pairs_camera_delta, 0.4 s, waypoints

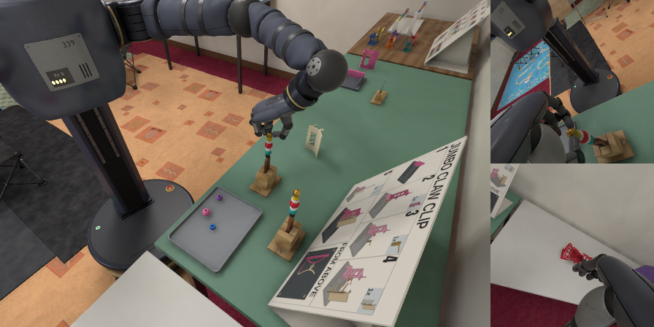R -455 22 270, 1 71 70, 63 54 -56, 96, tips 15 -12 123, 21 106 124, 4 106 125, -13 107 122, -28 104 102. L 59 -65 639, 2 71 70, 92 27 -29, 5, tips 18 -32 106, 19 -60 109, 7 -45 63, -10 -43 56, -22 -42 51. Base. Camera 584, -1 -71 -70

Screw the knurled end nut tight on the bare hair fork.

R: position x=+0 y=+0 z=+0 | L: position x=+0 y=+0 z=+0 grip=+4 thumb thumb_x=-1 thumb_y=+3 thumb_z=+0 index index_x=-1 index_y=-4 index_z=-1 middle middle_x=+0 middle_y=+2 middle_z=+7 ring ring_x=+0 ring_y=+2 ring_z=+6 little little_x=+1 little_y=+2 little_z=+5 | base forward=+0 left=+0 turn_left=+0.0
